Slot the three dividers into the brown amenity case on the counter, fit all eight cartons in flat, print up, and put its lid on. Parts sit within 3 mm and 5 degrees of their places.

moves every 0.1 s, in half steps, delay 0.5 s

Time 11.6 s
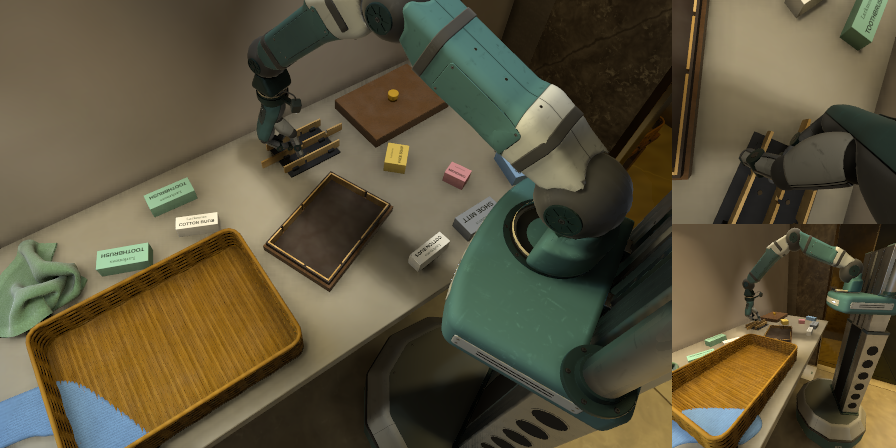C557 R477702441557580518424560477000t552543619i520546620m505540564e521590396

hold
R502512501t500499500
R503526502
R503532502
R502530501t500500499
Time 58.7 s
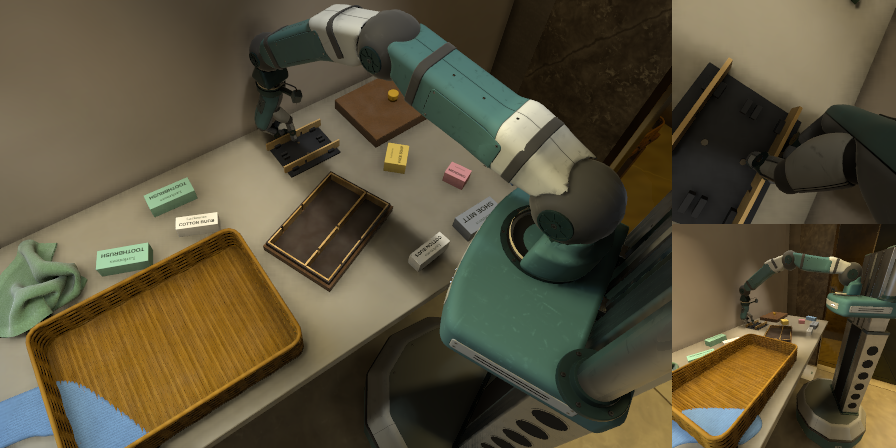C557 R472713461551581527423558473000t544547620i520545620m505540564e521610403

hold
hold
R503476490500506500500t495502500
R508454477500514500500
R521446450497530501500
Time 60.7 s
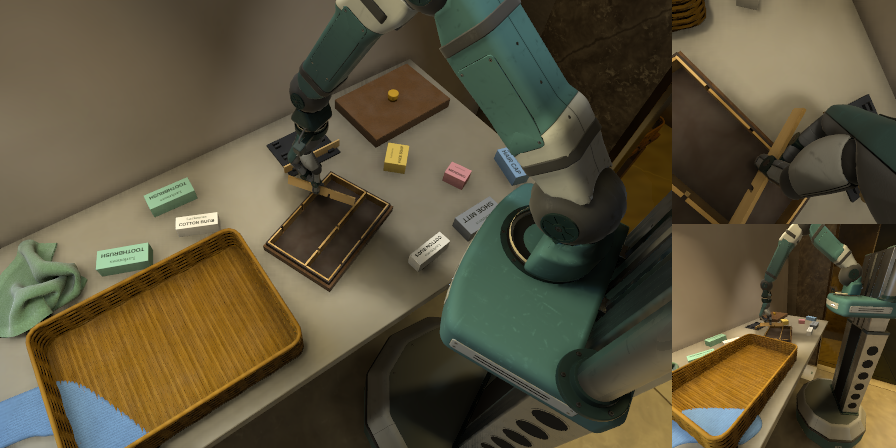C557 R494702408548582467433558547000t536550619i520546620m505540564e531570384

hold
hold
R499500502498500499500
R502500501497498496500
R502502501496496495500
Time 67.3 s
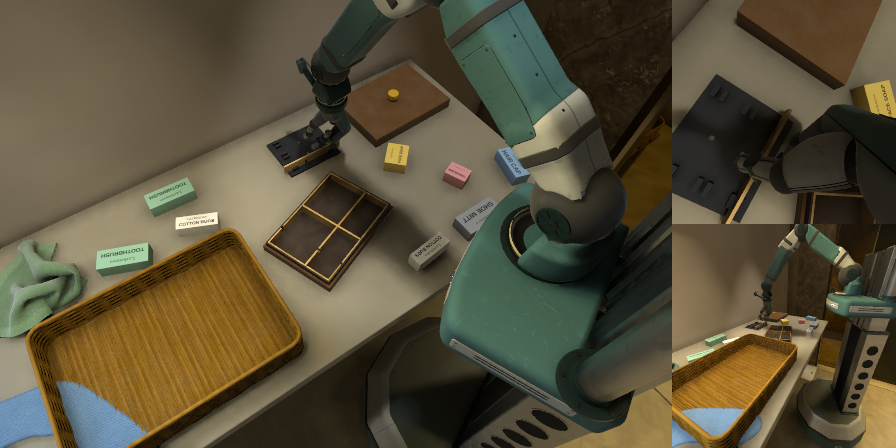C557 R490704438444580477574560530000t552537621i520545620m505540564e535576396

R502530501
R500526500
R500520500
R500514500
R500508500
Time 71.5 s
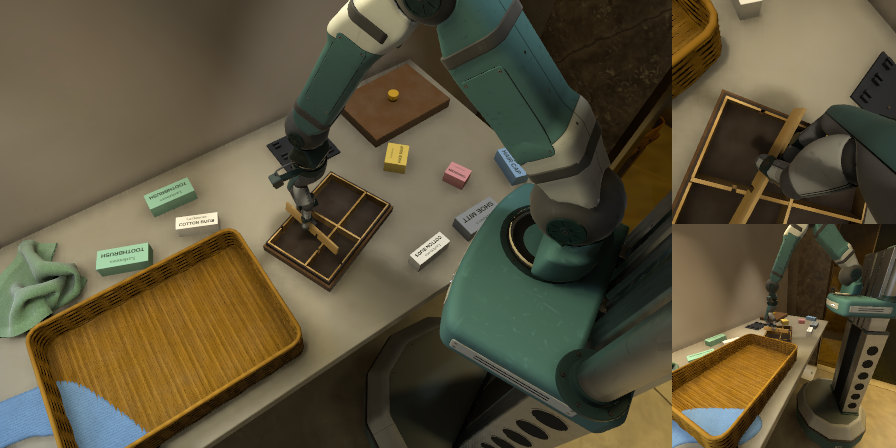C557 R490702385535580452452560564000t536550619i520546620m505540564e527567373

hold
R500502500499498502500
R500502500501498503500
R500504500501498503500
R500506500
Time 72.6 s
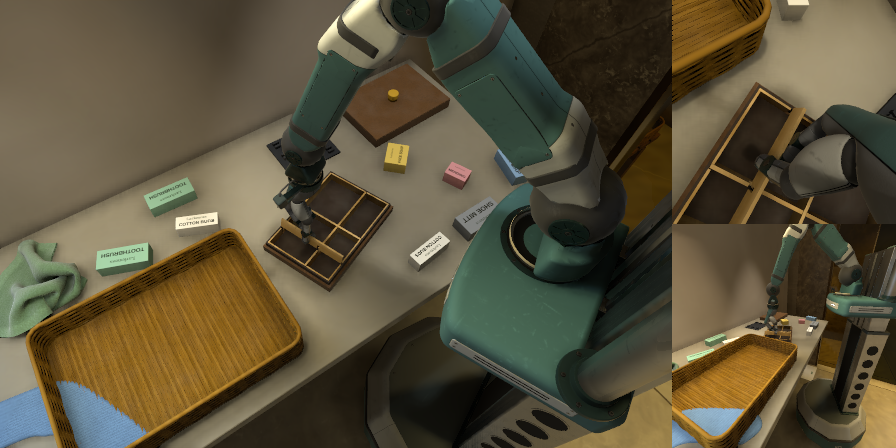C557 R490707381540581457444559558000t536550619i520546620m505540564e524569372

R501504498
hold
R500504500
R502504501
R500504500
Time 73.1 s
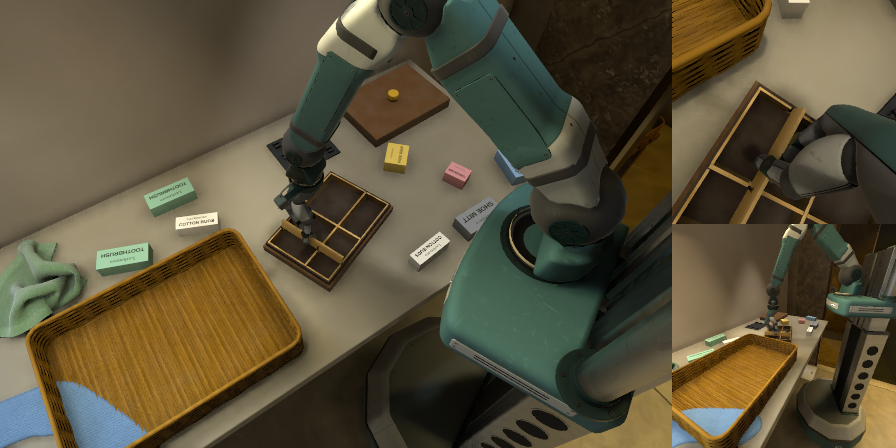C557 R490707382540581457443559558000t536550619i520546620m505540564e524569372

R500506500
R500510500
R500512500
R500512500
R502496501
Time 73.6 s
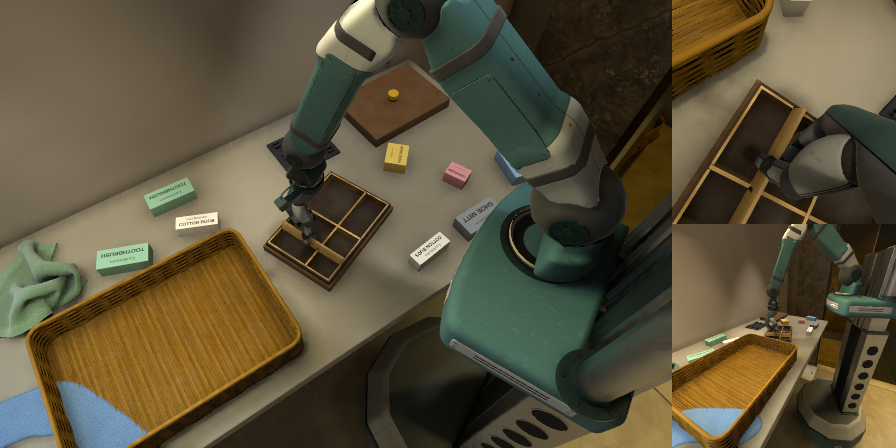C557 R490708381540581457443559558000t536550619i520546620m505540564e524570372

hold
hold
hold
hold
hold
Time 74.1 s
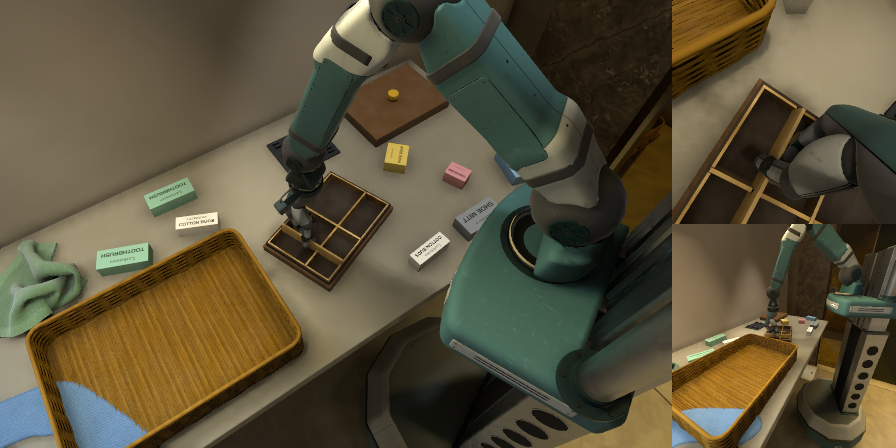C557 R490710381540581457443559558000t537549619i520545620m505540564e522571373

Rt503491503
R501500503
Rt503491503
Rt503491502
Rt503492502
Rt501495501
Ri500501500
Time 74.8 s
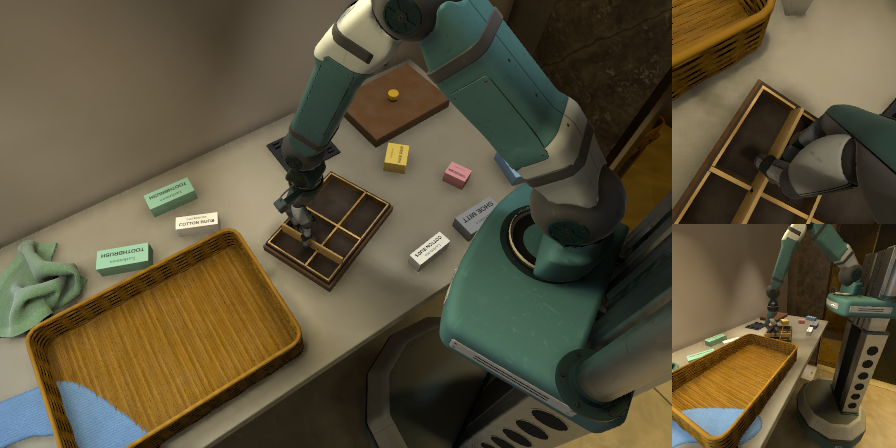C557 R490709381541581457444559558000t538547620i520546620m505540564e523571372

Rt500501500
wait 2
R502498501t508501498
R503494504
R503484504t508500498
R502476501t505500498
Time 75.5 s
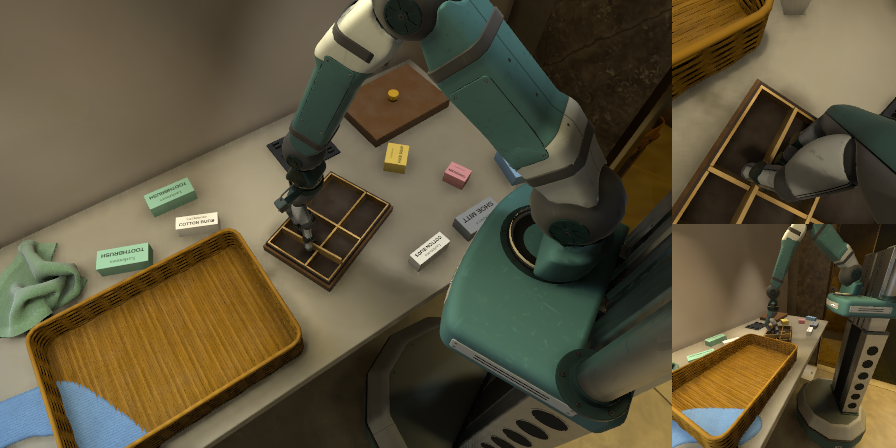C557 R490709381540581457443559558000t542537623i520546620m505540564e523571373

R501470498t503500499
R500468500
R500474500
R500482500
hold
hold
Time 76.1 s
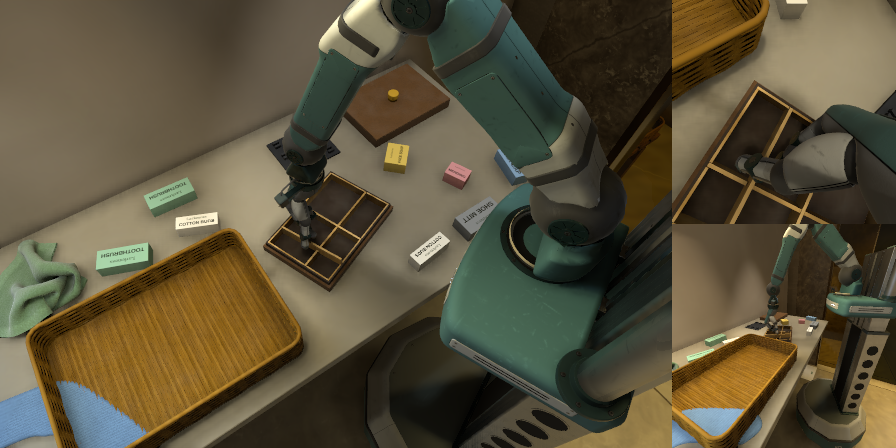C557 R490706382540581457443559558000t551537620i520546620m505540564e525569372

hold
R512502486500498500500
R526504471500494500500
R534506460500492500500
R534508460500494500500
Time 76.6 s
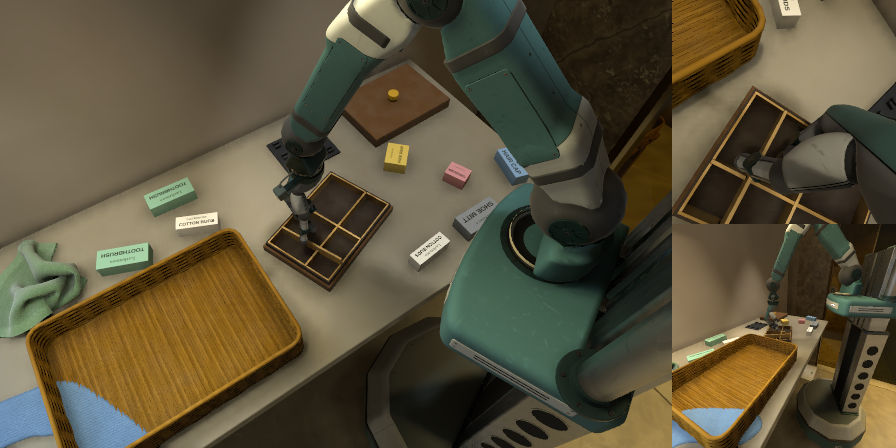C557 R490701382540581457443559558000t552537620i520546620m505540564e528565370

R529508464500494500500
R523506472
R514502483500496500500
hold
hold
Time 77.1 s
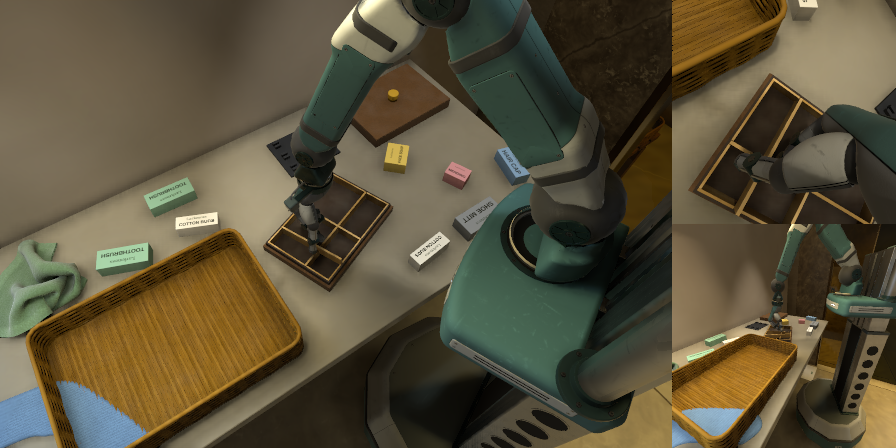C557 R495702376542581459441559556000t552537620i520546620m505540564e529564368

hold
R500504500
R500508500
R500512500
R500510500
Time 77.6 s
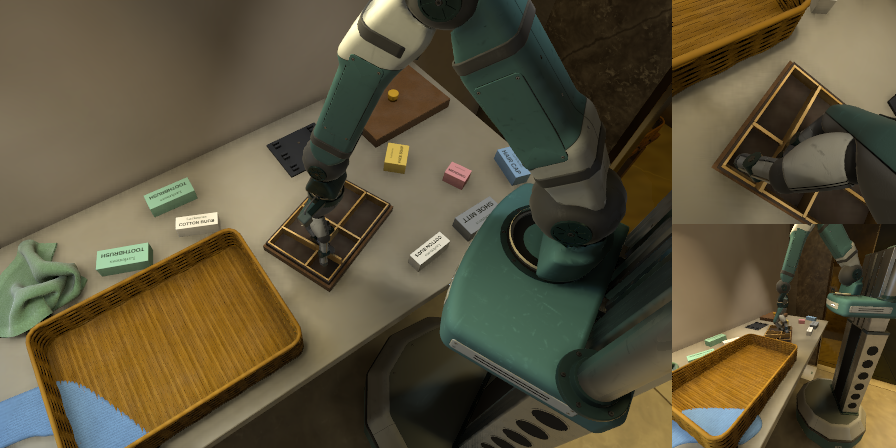C557 R500703371543581461439558554000t552537620i520546620m505540564e529562366

R500508500
R500506500
R500506500
R502504501
R502504501
R500504500
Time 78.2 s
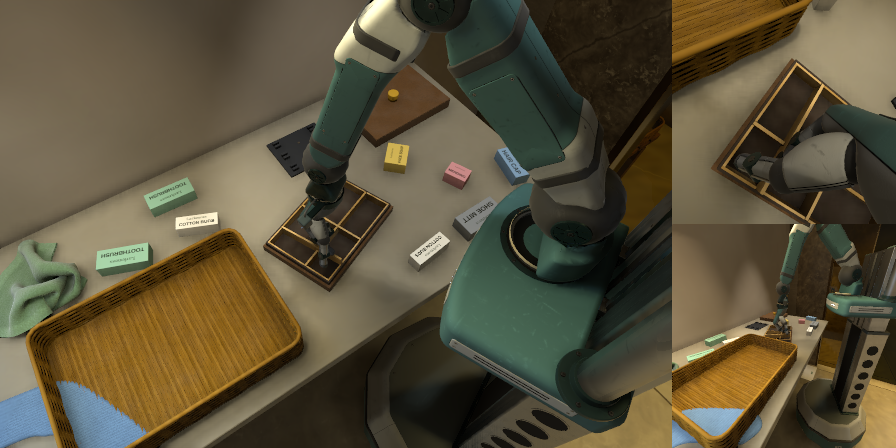C557 R500705371543581461439559554000t552537620i520546620m505540564e528564366

R498506499
R498506499
R500504500
R502504501
R502504501
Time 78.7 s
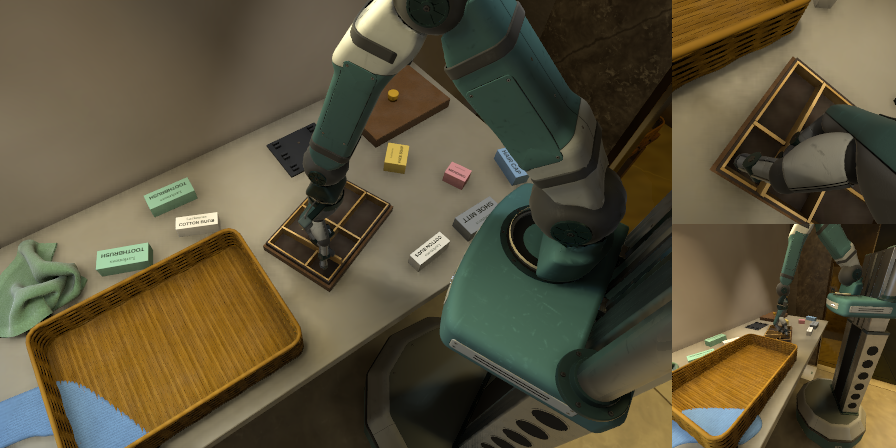C557 R500706371543581461439558554000t552537620i520546620m505540564e527564367

R499504502
R499502502
hold
hold
R500490500
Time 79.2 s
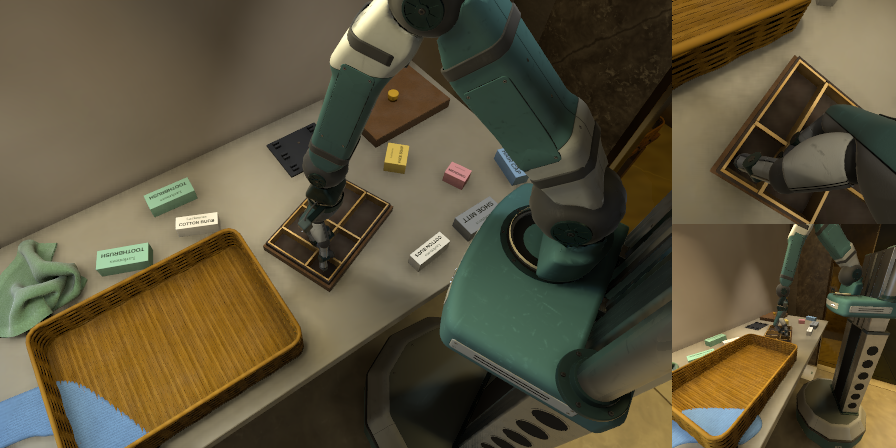C557 R500707371543581461439559554000t552537620i520546620m505540564e526565367

R500480500
R500476500
R501478498
R500486500
hold
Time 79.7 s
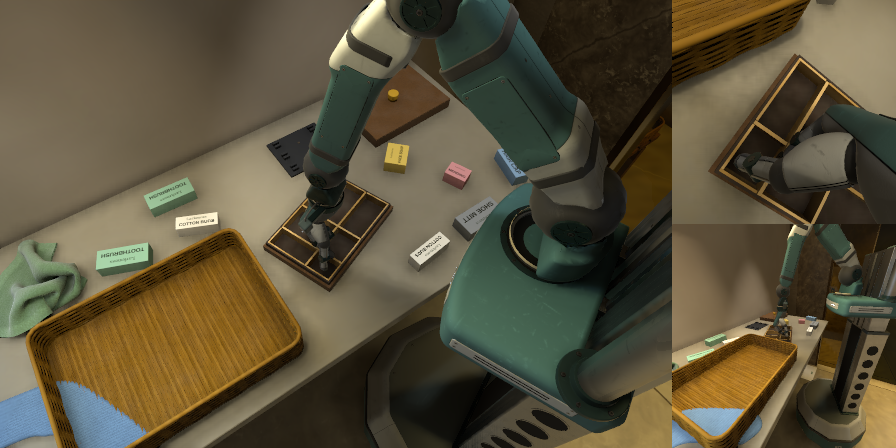C557 R500708371543581461439558554000t552537620i520546620m505540564e526566367

hold
hold
R500490500
R500482500
R501474498
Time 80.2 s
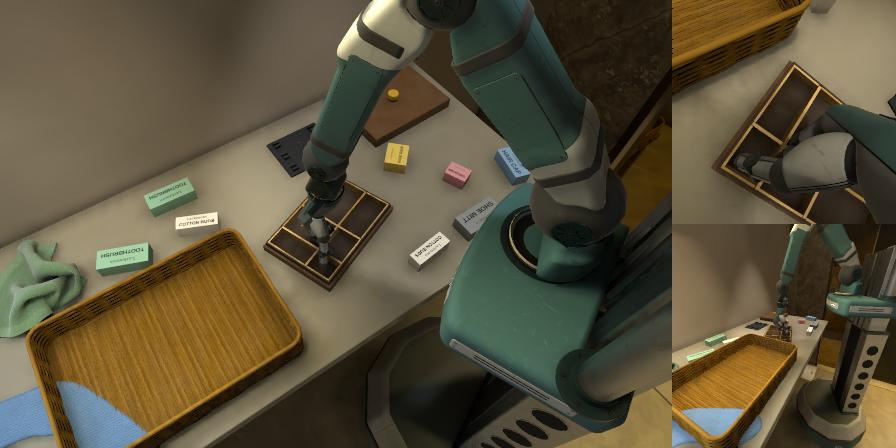C557 R499703371543581461439558554000t552537620i520546620m505540564e529562366

R500474500
R500478500
R500484500
R500492500
hold
hold
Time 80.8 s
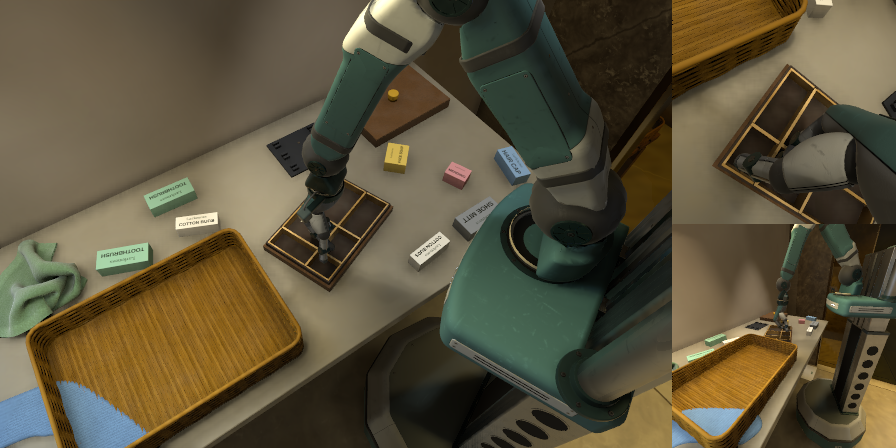C557 R500699371543581461439558554000t552537620i520546620m505540564e531560365

Rt472491505i496522506m501502509
Rt466476505i495535506
Rt473469504i496542505
Rt486461499i497539500m500502504
Rt492471497i499528497
hold
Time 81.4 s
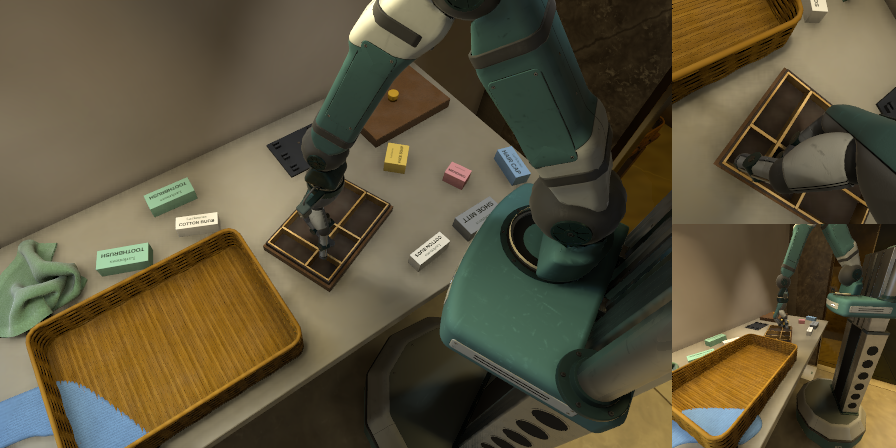C557 R500696371543581461439558554000t552537620i520546620m505540564e534558364

Rt496492498
hold
hold
hold
hold
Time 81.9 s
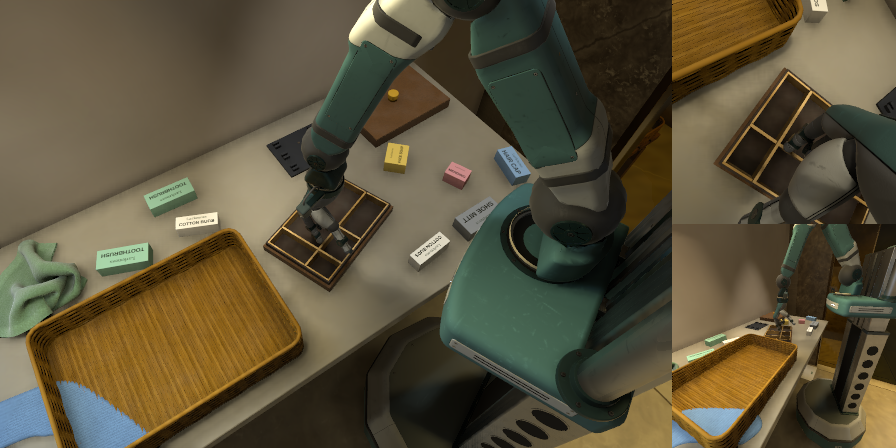C557 R500696371543581461439558554061t519496625i515600625m506543574e534558364

R478492506502492505500
R454484513505480512500
R425480520510468519500
R406480525514460524500
R393480527518456526500
R390482528519456527500
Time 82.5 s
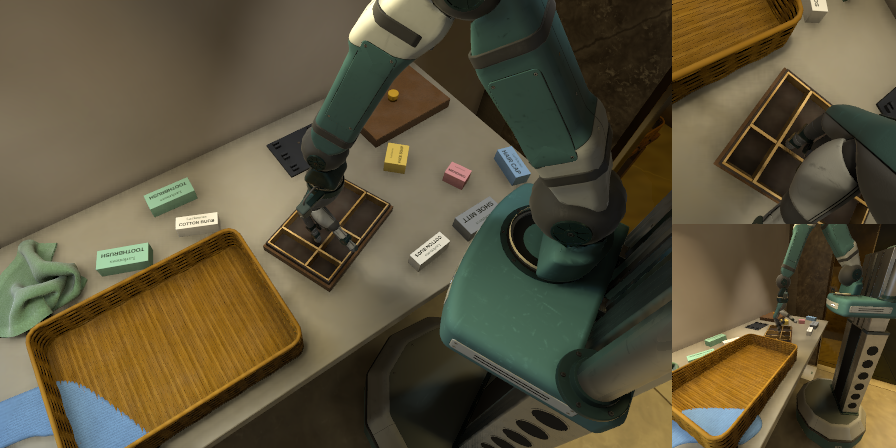C557 R500696371543581461439558554069t515488623i515602625m506543574e534558364

R391488526522456526500
R393494527524456527500
R393510527525458525500
R396526526527460525500
R396538526527462525500
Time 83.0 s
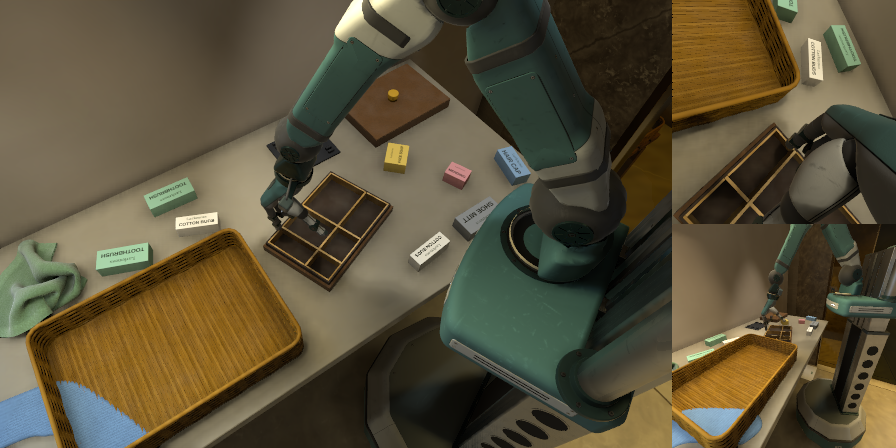C557 R479692377537591481418542538069t515488623i515602625m506543574e532559362

R400542527528464523500
R414540523527470522500
R428536517524476518500
R449530513517484514500
R468524507511490509500
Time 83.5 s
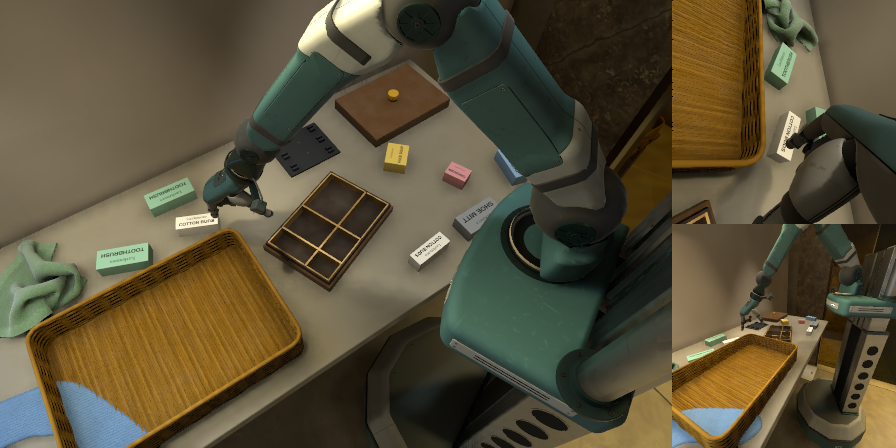C557 R451693385518598512402517508069t515488623i515602625m506543574e522567363

R486514504
R496506500502498501500
hold
hold
R500508500
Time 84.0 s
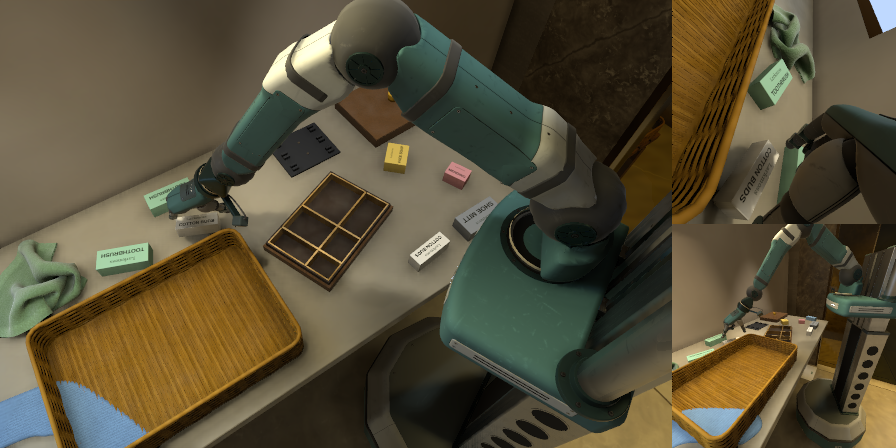C557 R429702391496594534401502486069t515488623i515602625m506543574e511582365

R498516499
R498524499
R498524499
R500520500502500501500
R500514500
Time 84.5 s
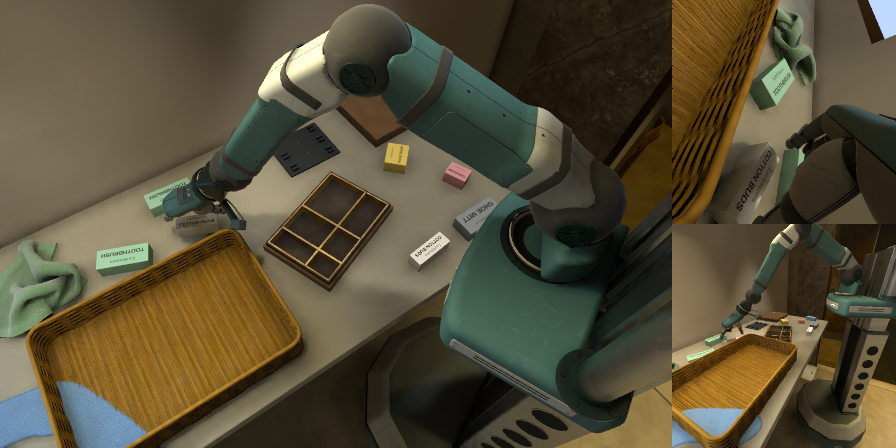C557 R427704392494593537401500483069t515488623i515602625m506543574e510584366

R500510500
R500504500500500500500
hold
R500500500
hold
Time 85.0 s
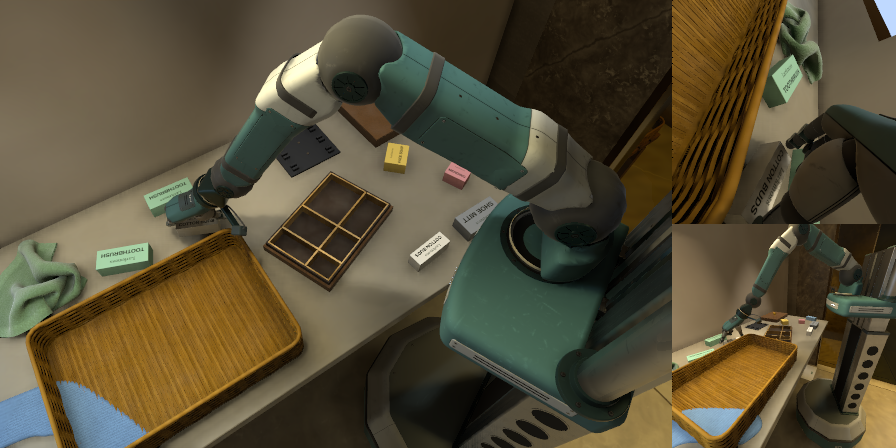C557 R426709392494593537401500483069t515488623i515602625m506543574e508588366

hold
Rt500505501i500496500
Rt500511501
Rt500508501i500497500
Rt500502501i500504499
Rt500505502i500499500m500500499
Rm500500497
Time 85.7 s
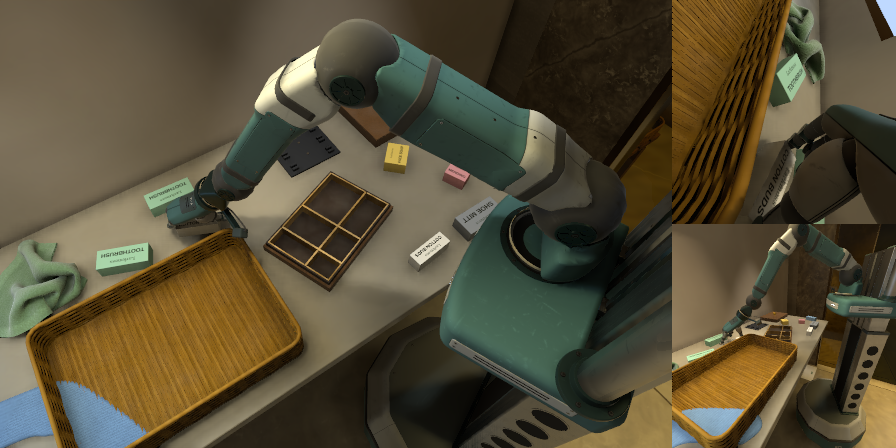C557 R426710392494593537401500483069t515488623i515601625m506543574e507589366

R502500501498502499500
R501500503487516499500m500500497
R501500507473532499500m500500497
R501500507464544498500m500500497
R501500507462548502500m500500497
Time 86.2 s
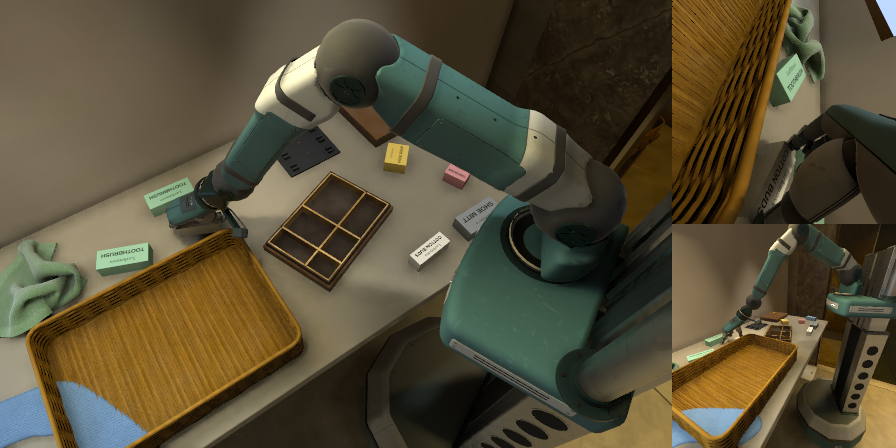C557 R426710392494593537401500483062t515493625i515597626m506543574e507589366

R501500507462552506500
R502500508463554509500
R502502508464552512500
R503502506466552515500
R504502505470548517500
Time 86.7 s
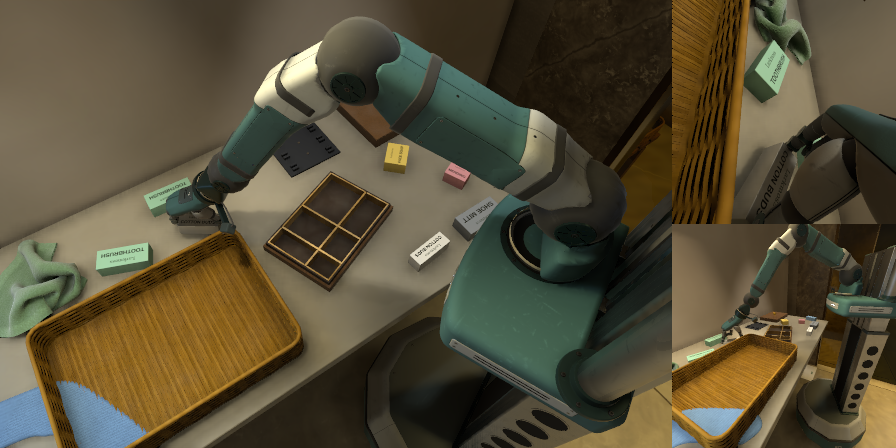C557 R427710392501598518400500507061t514493625i515596627m506543569e508589367

R506498506474540518500
R504476505484524512500
R503448502
R510414499500500500500
R526396499503498499500
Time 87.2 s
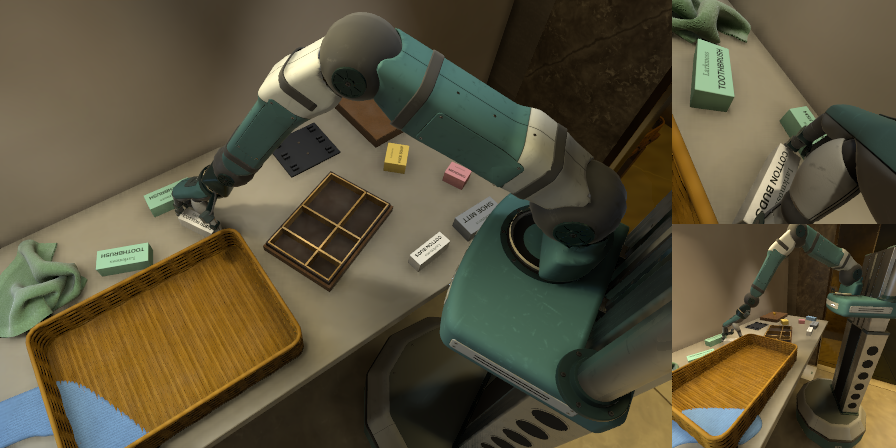C557 R427710392492599487414500551061t514493624i515596627m506543567e508589370

R560408499505496496500t502505501m500501499
R593438497508494493500
R615476496509492491500
R624504496509492491500
R626522497509494491500
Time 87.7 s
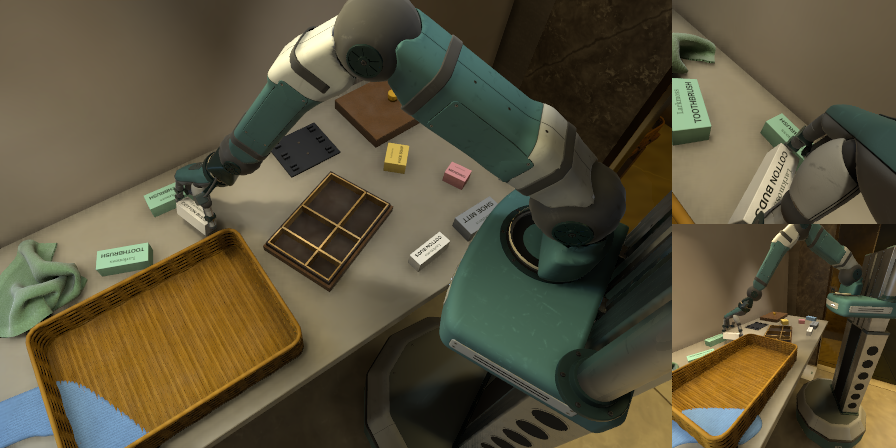C557 R428698393483596480423500563061t515493625i515596627m506543567e513582369

R624528496509494491500t499505501
R623530498509496491500
R618530498509496491500
R604528499507498492500
R582528500506500494500
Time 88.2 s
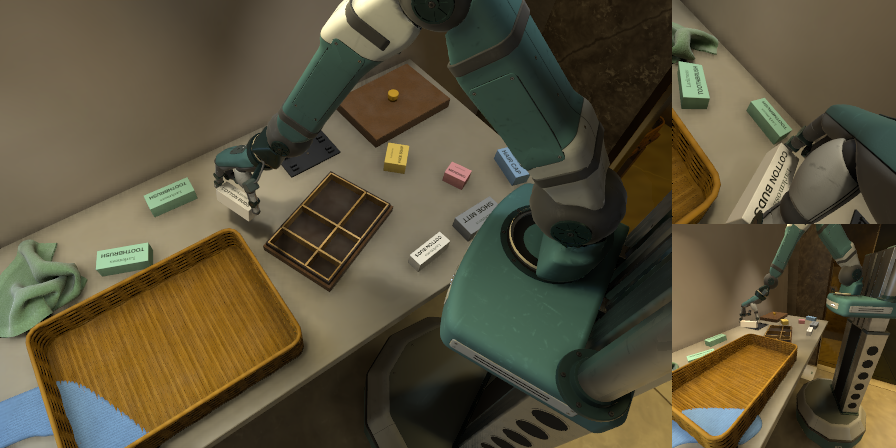C557 R455688392489598486420499559062t516493624i515596627m506544566e528563367

R552530502503500495500
R526532503
R508520502
R502508501
hold
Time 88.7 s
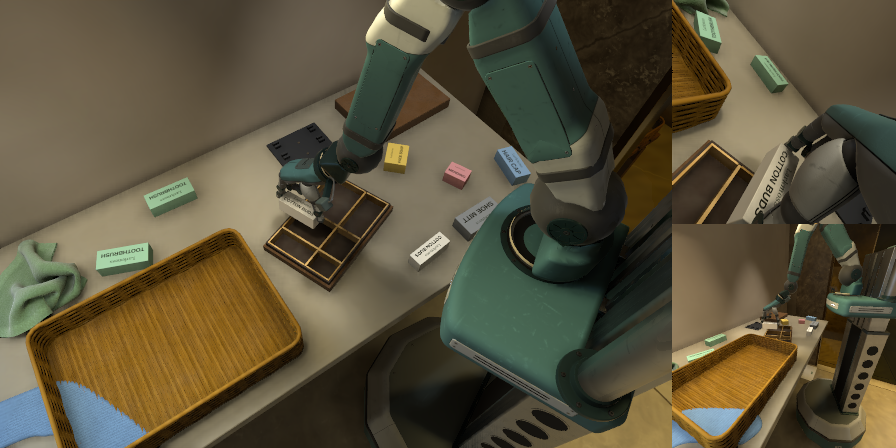C557 R484695392495600494418499557062t516493624i515596627m506544566e535559369

hold
R496504503
R494506503
R495506502
R498504499
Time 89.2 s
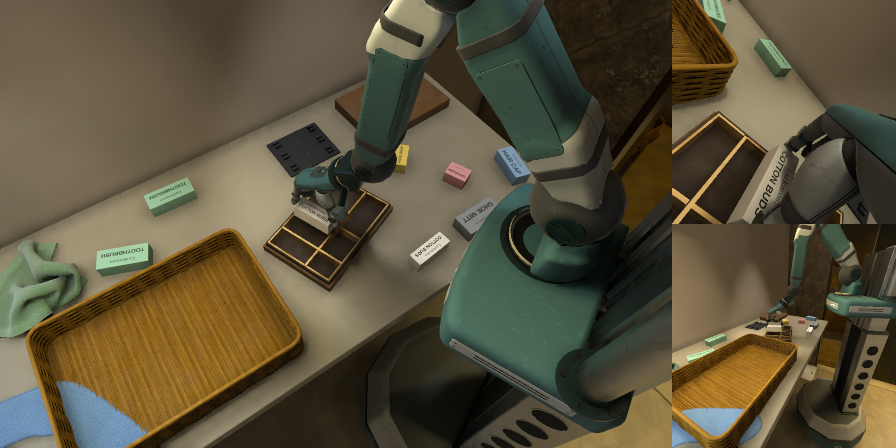C557 R490700392497600495418500557062t516493624i515596627m506544566e533562372

R500506500
R500510500
R502514501
R502516501
R501518503
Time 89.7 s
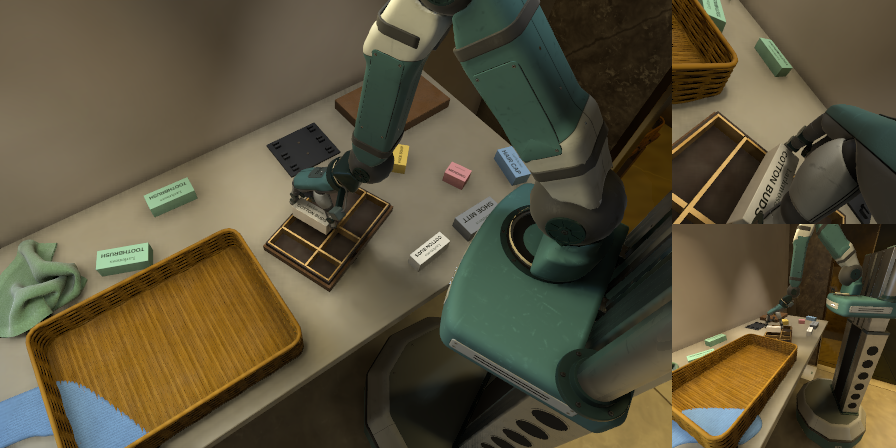C557 R488702392497600495418500557062t516493624i515596627m506544566e532563373

R501516503
R503512504500500500500
R503508502
hold
R500502500500500500500
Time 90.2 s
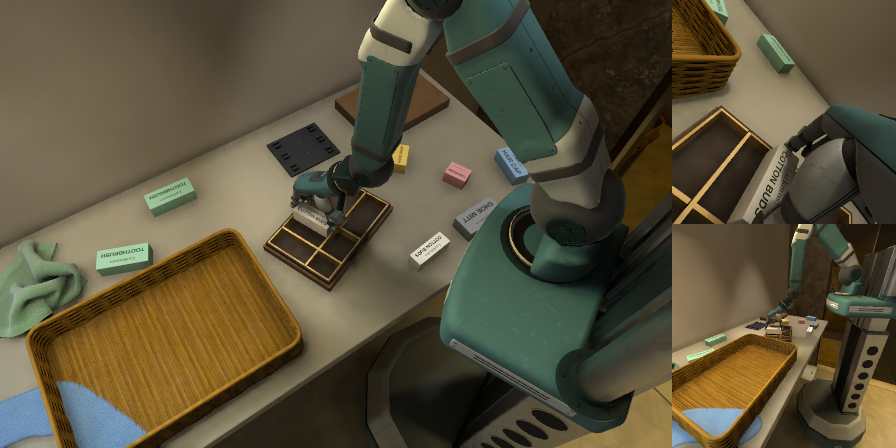C557 R489705392497600495418500557062t516493624i515596627m506544566e530565374

hold
Rt498505501
hold
hold
hold
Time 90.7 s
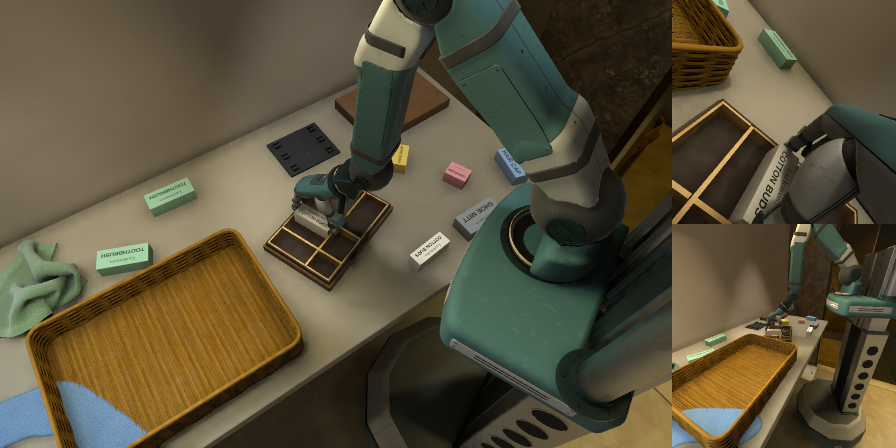C557 R489707393497600495418500557062t516493624i515596627m506544566e528568375

Rt500503501
Rt501500500
Rt500498500i500502500
Rt500497499i500504499
hold
Rt500497499i500504499m500500501
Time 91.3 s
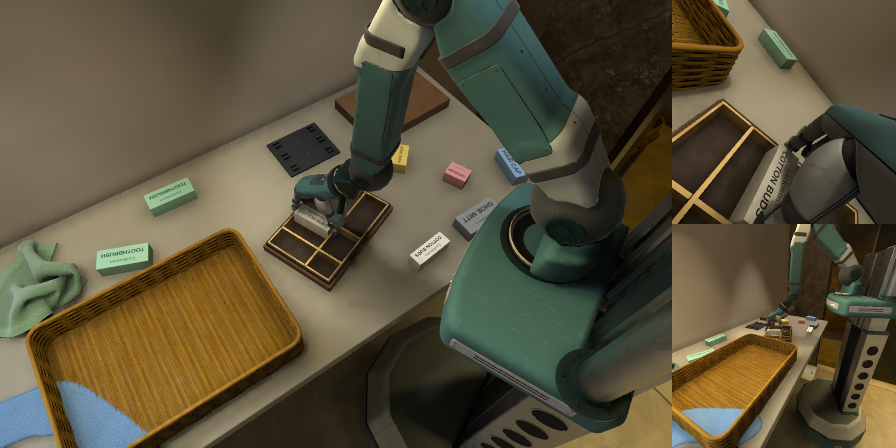C557 R489707393497600495418500557062t514493624i515596627m506544566e528568376

Ri500505499m500499504
Ri500505499m500500505
Ri500504499m500500505
Rt501500500m500500504
Ri500502499
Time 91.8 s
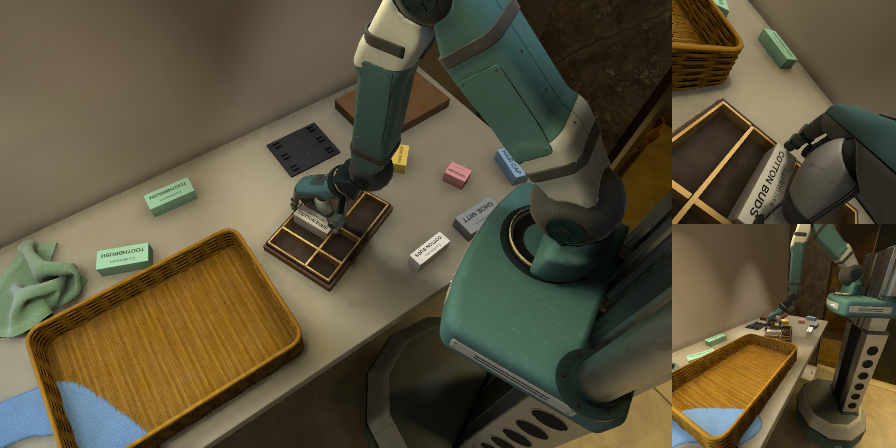C557 R489707393497600495418500557066t515490624i515598626m506544566e528568376

hold
Rm500500501
hold
hold
hold
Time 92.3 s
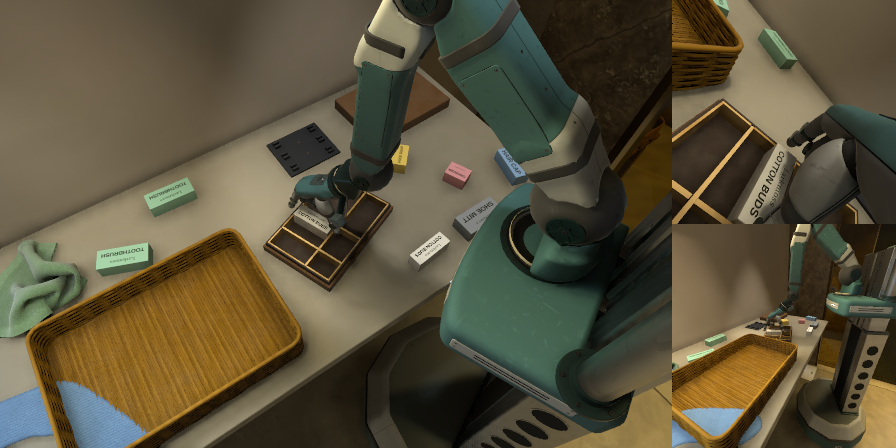C557 R489707393497600495418500557072t515488623i515604624m506544572e528568376

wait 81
Ri500503499
hold
hold
hold
hold
hold
hold
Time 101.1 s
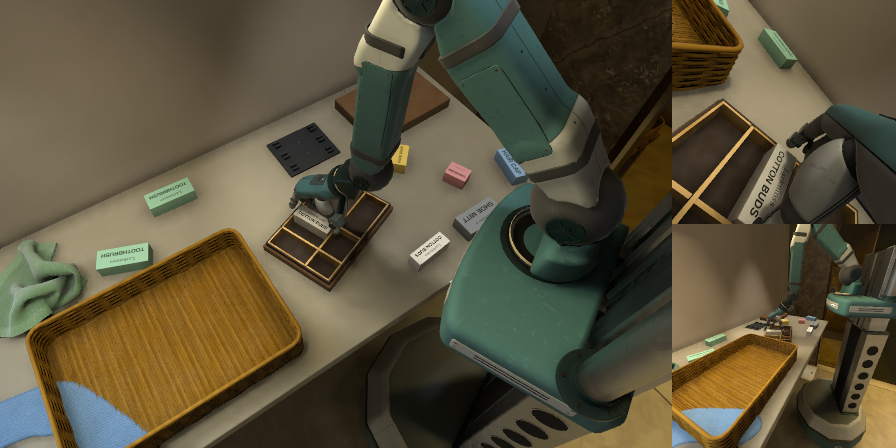C557 R489707393497600495418500557071t515488623i515603625m506544574e528568376

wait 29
R497472501t500506501i500497501
R489446499499500502500t500517501i500488501
R450442490496502507500i500488501
R410458481490504513500t500513500i500488500
R381470475487504515500i500497500
R376474472487506515500i500495500
R376474472486508517500i500496500
R376476472484508516500
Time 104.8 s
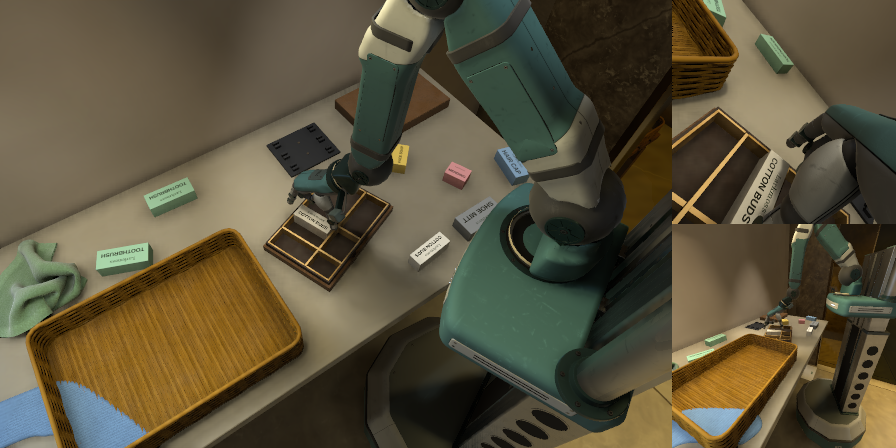C557 R488702393496600495418500557063t516494624i515601625m506544574e531563373

R373484473484510516500
R372494472483510518500
R373500473483510518500
R373502473481512517500
R373502473481512517500
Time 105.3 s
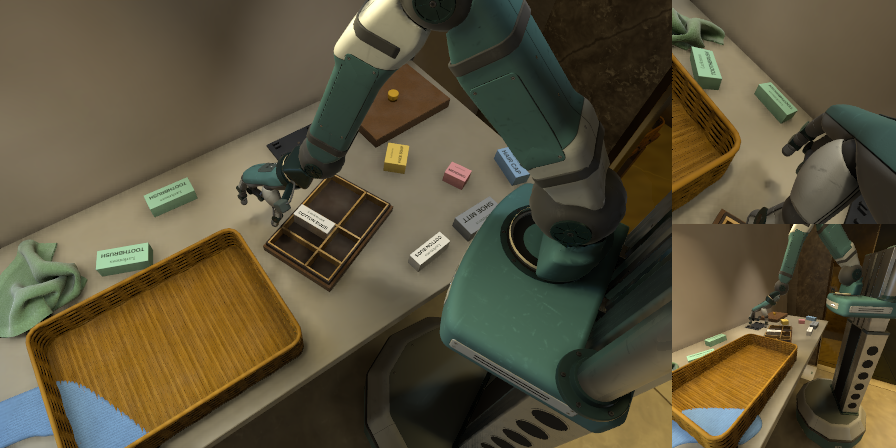C557 R460693387484597485421496561044t516507624i515588626m506544574e527564366

R375504474481512517500
R377508474480512516500
R383514476481512514500
R413538483486508513500
R449560492491506509500
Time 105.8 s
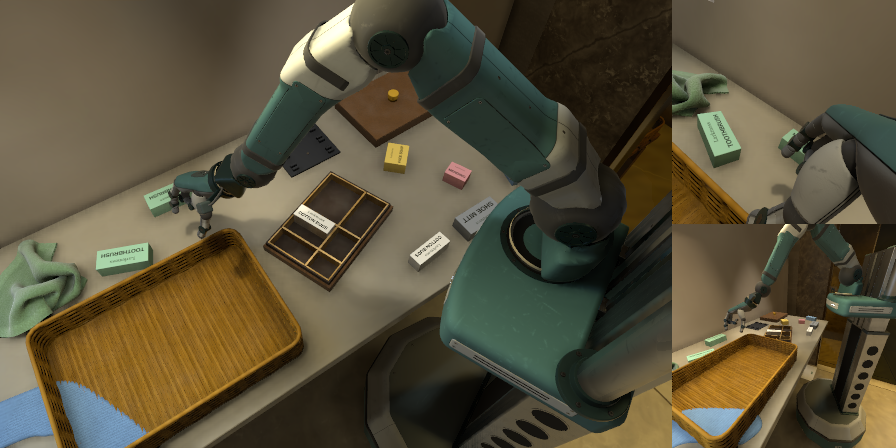C557 R426691379469591472427496569043t516507624i515586625m506544574e516575362

R480562498
R496546503
R503524504
R501508503
hold
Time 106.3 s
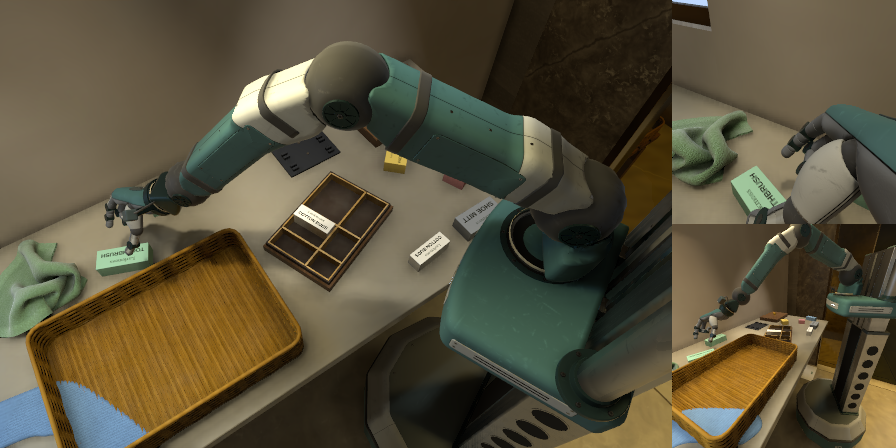C557 R396694372455581462435500576043t516507624i515586625m506544574e504594360

hold
R502510501
R502518501
R501524503
R499522502
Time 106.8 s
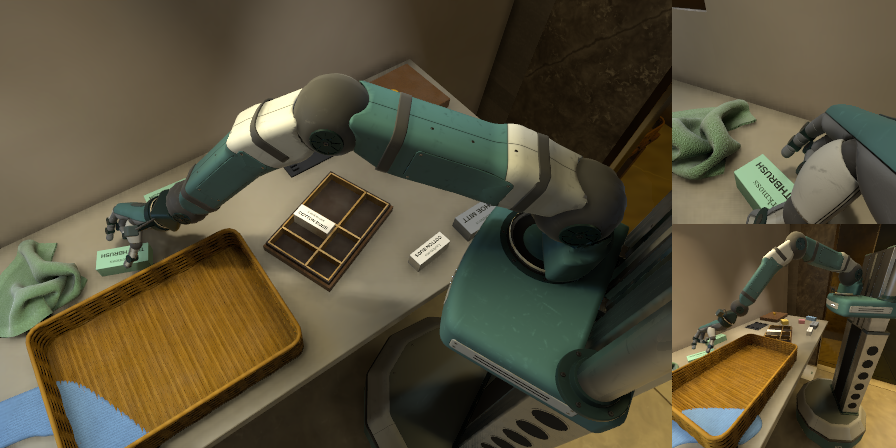C557 R393704371453579461436500577043t516507624i515586625m506544574e500603360

R500520500
R500514500
R500508500
hold
R500502500
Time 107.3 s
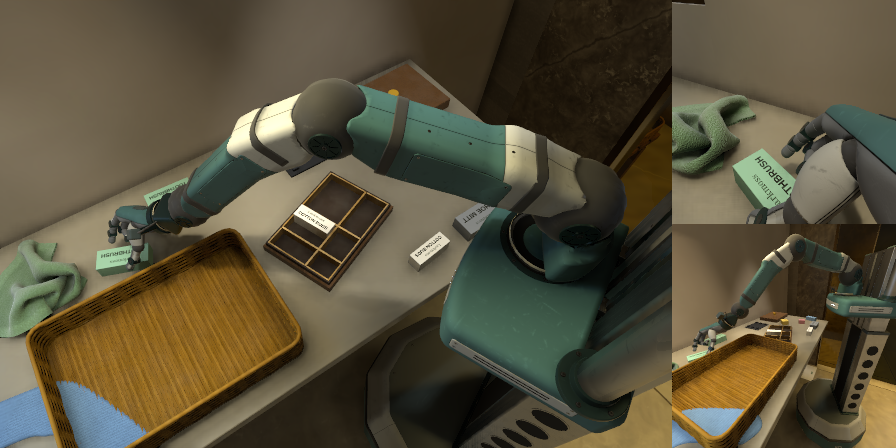C557 R393707372453579461436500577043t516507624i515586625m506544574e500605360

hold
hold
hold
Rt500512500i500488500
hold
